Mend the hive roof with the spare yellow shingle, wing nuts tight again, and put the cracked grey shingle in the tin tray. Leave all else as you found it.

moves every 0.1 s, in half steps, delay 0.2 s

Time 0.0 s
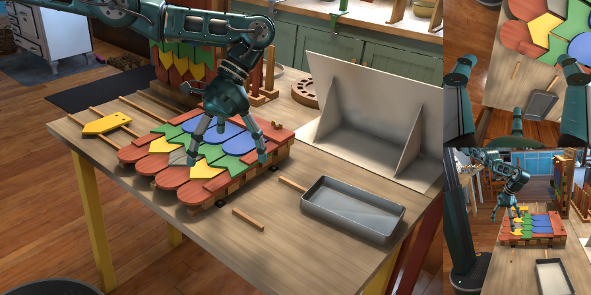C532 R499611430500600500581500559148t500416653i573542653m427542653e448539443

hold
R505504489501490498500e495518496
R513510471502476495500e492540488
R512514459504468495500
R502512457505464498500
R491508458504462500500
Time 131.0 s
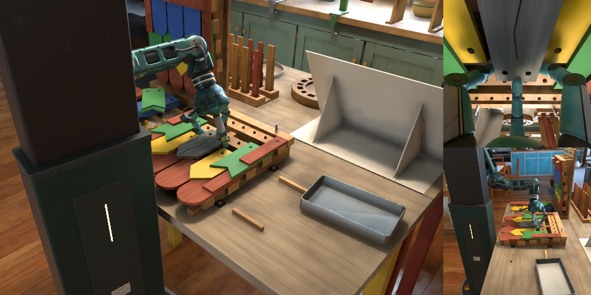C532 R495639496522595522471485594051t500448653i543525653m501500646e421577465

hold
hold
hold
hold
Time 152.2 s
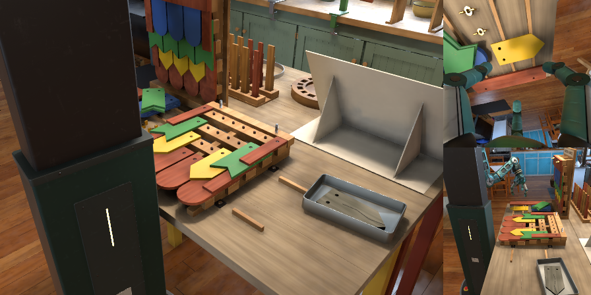C532 R405618529484598514401484501100t500443653i550529653m449530652e401580458

R480570477482520501500
R489580491472510498500
R496578500466504498500
R498562504470500497500
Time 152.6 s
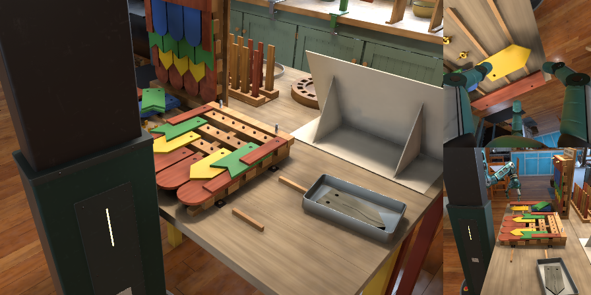C532 R400630522486599507404485521100t500443653i550529653m449530652e400580459

R499544502479500497500
R500522500490500498500
hold
R501500498
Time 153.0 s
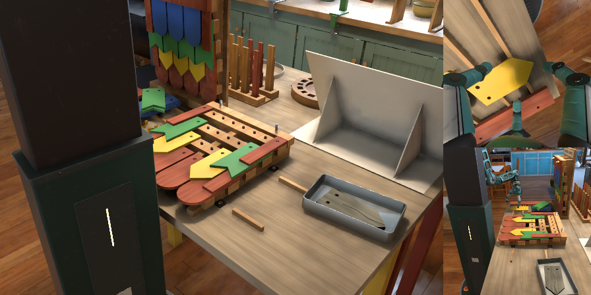C532 R400642522488598488403491525100t500443653i550529653m449530652e399579468

hold
hold
hold
hold
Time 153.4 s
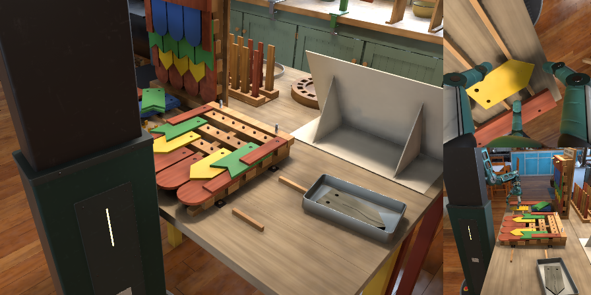C532 R400642522488599488403491525100t500443653i550529653m449530652e399579468

hold
R499514502
R499528506
R499532506
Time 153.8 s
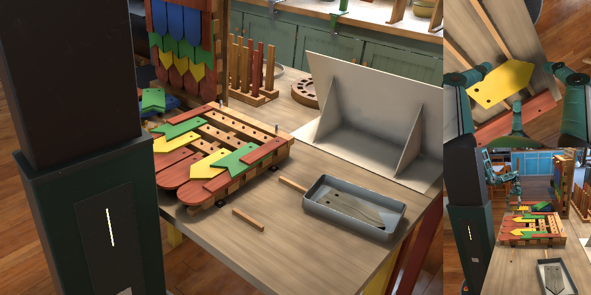C532 R400643522488599488403491525100t500443653i550529653m449530652e398579468

R500526504
R500516500
hold
hold
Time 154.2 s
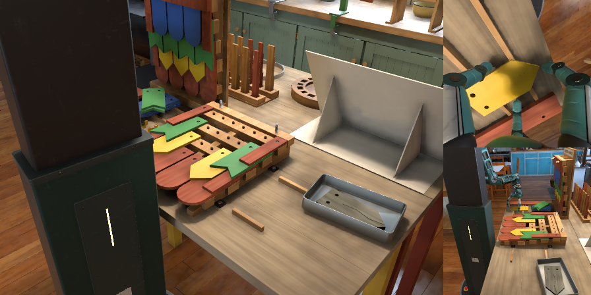C532 R400649523488598487403491525100t500443653i550529653m449530652e398578470

hold
Rt500507500m510494500
Rm513493500
hold
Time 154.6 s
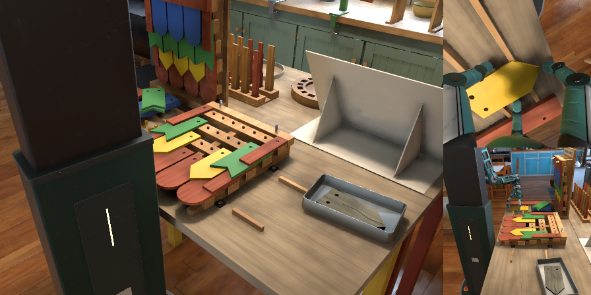C532 R400649523488599488403491525100t500443653i550529653m449530652e398578470

Rt500503500m508495500
R500500500t500506499m512493500
Rt500509499m515491499
Rt500512498m516491498
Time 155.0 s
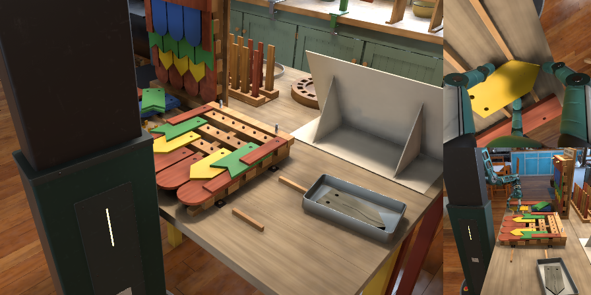C532 R400649523488599488403491525090t500447653i550529653m457525653e398578470

Rt500515498m518490497
Rt500518497
Rt500520497
hold
hold
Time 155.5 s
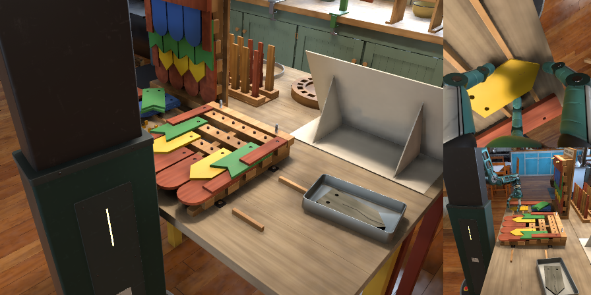C532 R400649523488599488403491525089t500448652i550529653m459524653e398578470

hold
R500500500
R500492500
R500480500
R499466502
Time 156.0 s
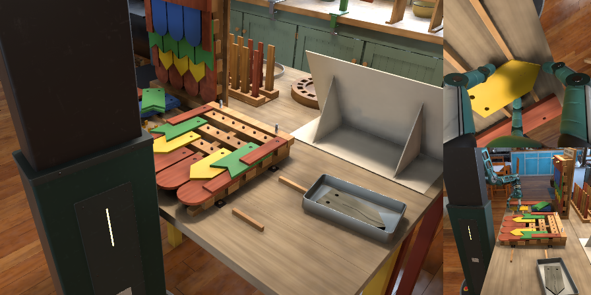C532 R400649523488599488403491525089t500449652i550529653m458524654e398578470

R500460500
R500472500
hold
hold
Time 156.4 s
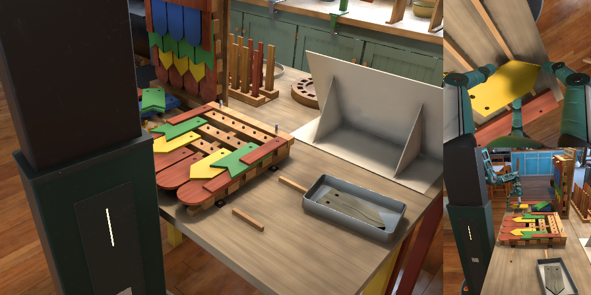C532 R400642523488599488403491524089t500449652i550529653m458525654e398579469

hold
R500482500513500501500
R501464498527500504500
R502458495532500506500
